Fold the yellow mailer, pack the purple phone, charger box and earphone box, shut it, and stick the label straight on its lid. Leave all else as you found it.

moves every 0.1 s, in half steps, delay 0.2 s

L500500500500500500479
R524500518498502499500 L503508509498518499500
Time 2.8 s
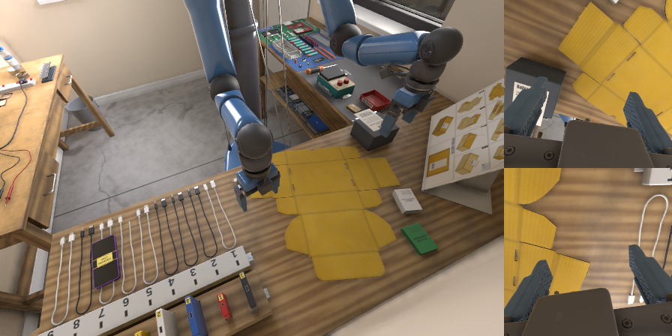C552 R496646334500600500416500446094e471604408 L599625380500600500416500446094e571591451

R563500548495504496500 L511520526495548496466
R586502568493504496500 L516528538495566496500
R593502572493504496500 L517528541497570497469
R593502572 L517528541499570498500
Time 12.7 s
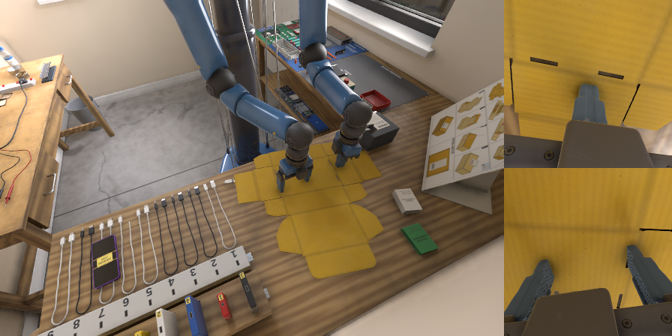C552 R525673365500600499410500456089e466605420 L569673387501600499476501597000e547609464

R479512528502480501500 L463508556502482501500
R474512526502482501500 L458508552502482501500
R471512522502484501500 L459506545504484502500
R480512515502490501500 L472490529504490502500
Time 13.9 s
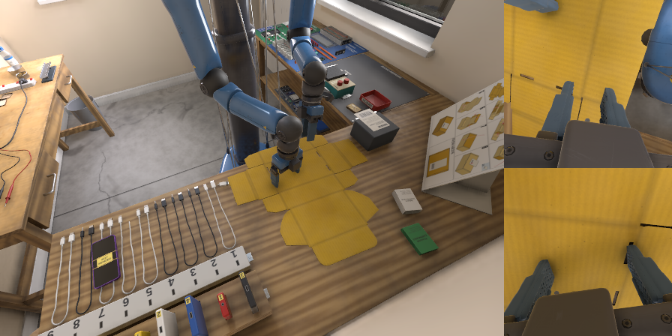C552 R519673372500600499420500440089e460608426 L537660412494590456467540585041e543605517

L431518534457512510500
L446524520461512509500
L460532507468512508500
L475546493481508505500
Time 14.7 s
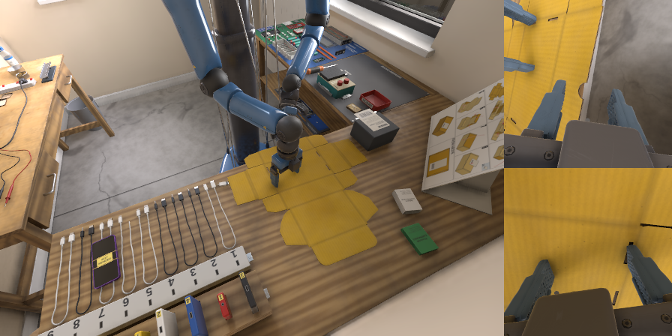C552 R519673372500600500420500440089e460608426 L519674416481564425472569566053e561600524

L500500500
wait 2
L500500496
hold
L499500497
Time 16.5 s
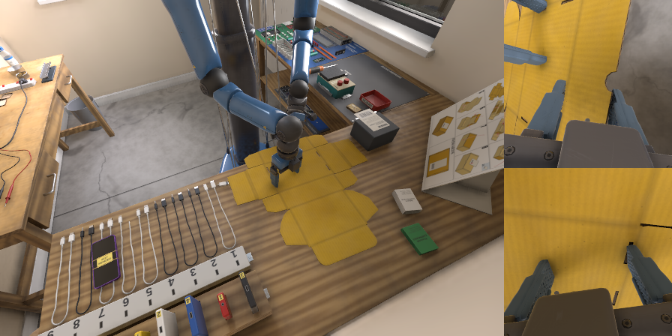C552 R519673372500600500420500440089e460608426 L528673408483564425475571566053e547602524

L503464493523494501494
L505464489530494502488
L508466482533494503500
L509468478535494504500
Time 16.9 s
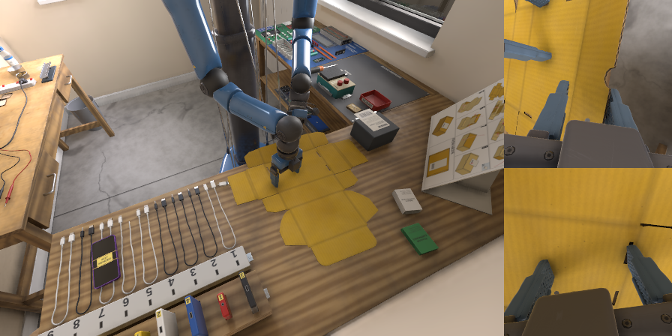C552 R519673372500600500420500440089e460608426 L529667408485575435472560575040e546603522

L511472474533494503500
L513476471532496501497
L517480470524496499500
L518484468517496496500
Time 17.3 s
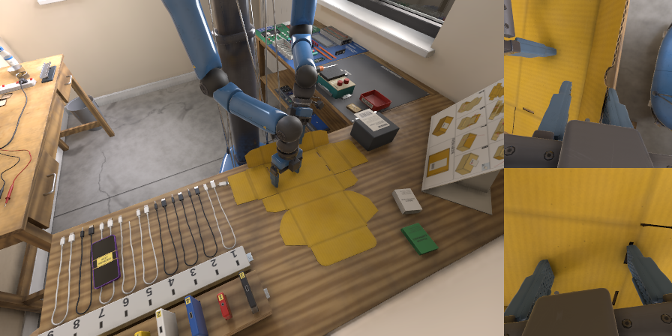C552 R519673372500600500420500440089e460608426 L531661404485588456468538587037e543608507

L516490468513496495500
L515496470511496494500
L509512478
L504528491503498499487
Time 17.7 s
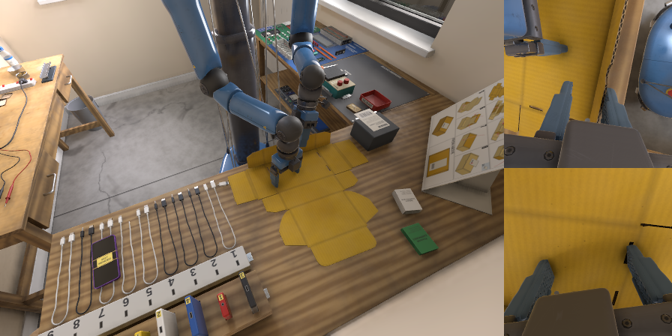C552 R519673372500600500420500440089e460608426 L534658398487594468467527591037e542610495

L498538504514498504500
L495542511527498509483
L494544513532500512500
L496540509528500510479
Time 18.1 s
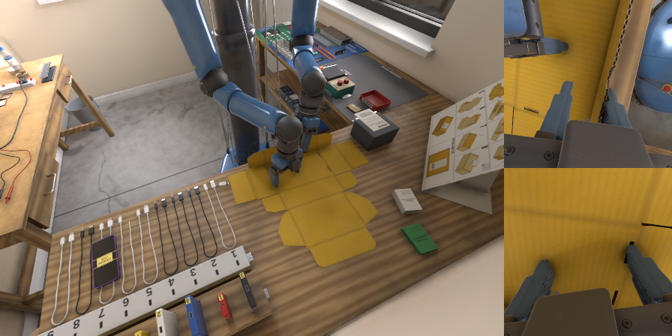C552 R519673372500600499420500440089e460608426 L534664398486596476466518592037e542611490

L500528504517498505500
L500518500506498501484
L501510498
hold
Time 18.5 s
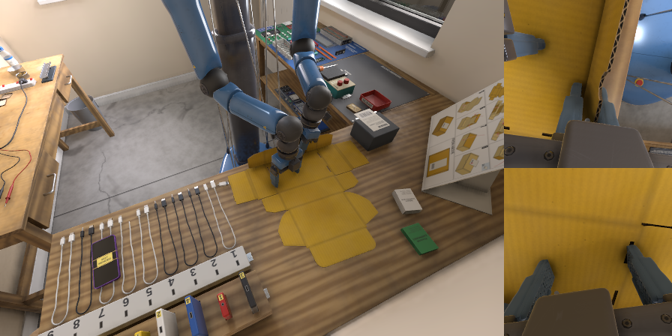C552 R519673372500600500420500440089e460608426 L533671400480598492465500594010e542611484

hold
R497506503502500501486 L499508502503498499500
R495480502504504500500 L499510502
R494450499510512498467 L499514502
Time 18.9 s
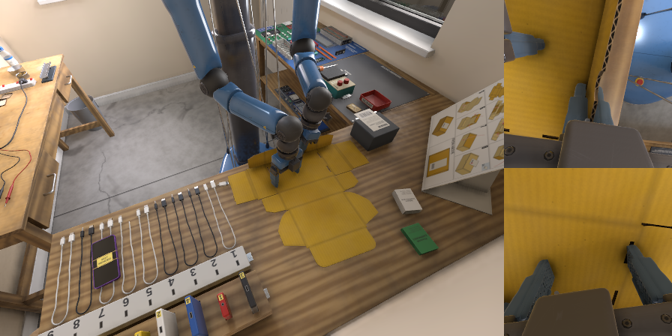C552 R519673372500600500420500440089e460608426 L533671399480598492467501594008e542611484

R493444486523532492500
R486458472535552489466
R478468456540560487500
R472474444542560488476
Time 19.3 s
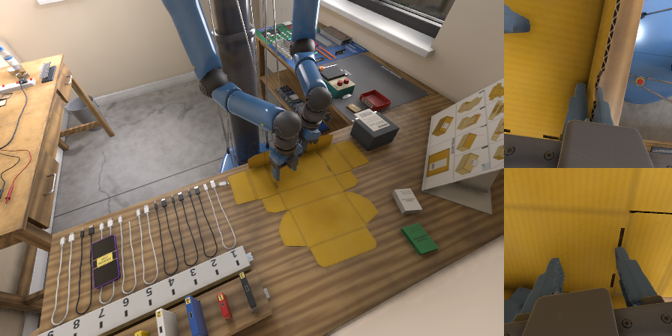C552 R517664370505599512411510456050e461607421 L533671399480598491467502594007e542611484

R470480439542560488500
R469486436542560488491
R469494441540560487500
R471500442540562487495
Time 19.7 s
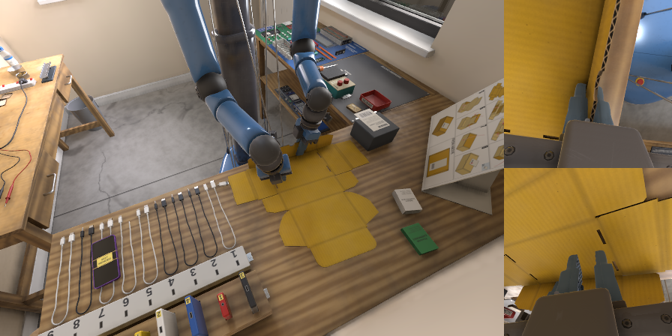C552 R511659358526590536404526507014e459602406 L534671399480598492467501594007e542611484

R471508442540562489500
R471514442540560489500
R472518444540560487500
R473518447540562487492
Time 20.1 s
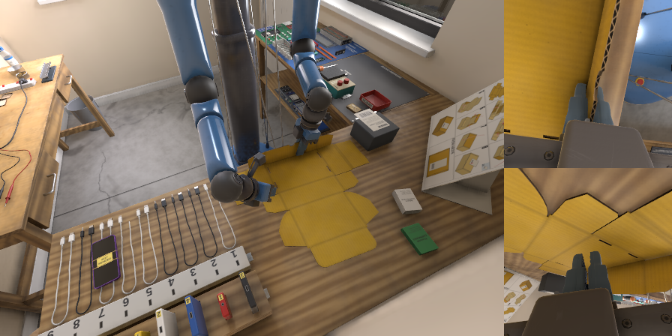C552 R504659345554573543422524558007e453597393 L533671399480598492467501594007e542611484

R476518455540562489500
R482516466537556490500
R490510483522534494500
R499504493507512499500
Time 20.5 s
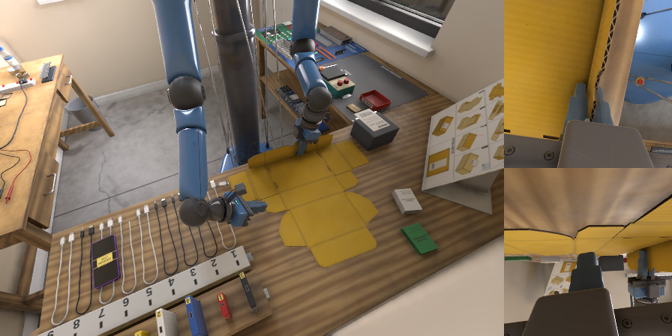C552 R498663334578554531460506591000e446590384 L533671399480598492467501594007e542611484

R503502499
hold
hold
hold
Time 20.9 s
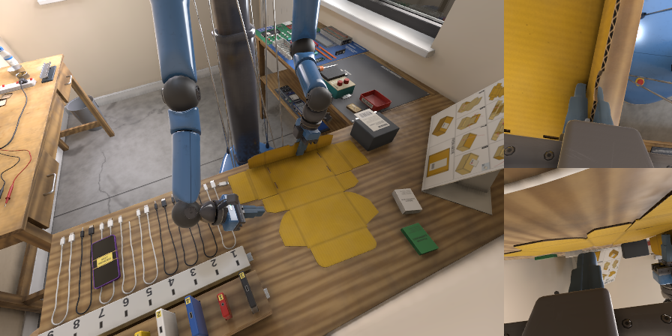C552 R498663333582551527469500595000e446591384 L533671399480598492467501594007e542611484

R501502498
R501504498
hold
hold
hold
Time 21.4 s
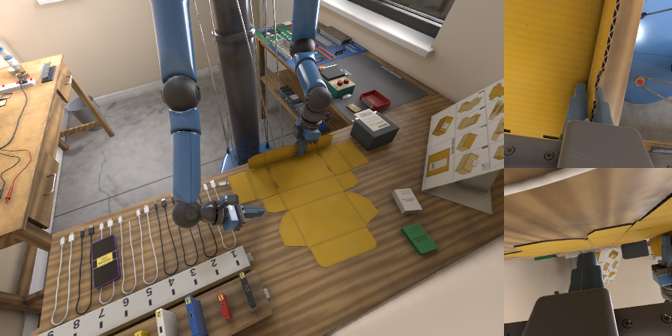C552 R498664333582551527469500595000e446590384 L533671399480598492467501594007e542611484

L503492503501496509500
L505470504496496520500
L506452502492498525500
R503500503498502499500 L507450505492500523500
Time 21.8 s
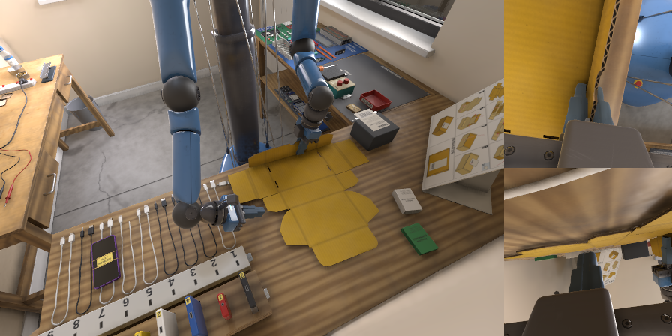C552 R498664333582551527469500595000e446590384 L534668400474596490466500594007e542611485

R519508511 L502466505496500515500
R542516518500502500500 L499486502498500510500
R570518526502506501500
R585518530500508500500
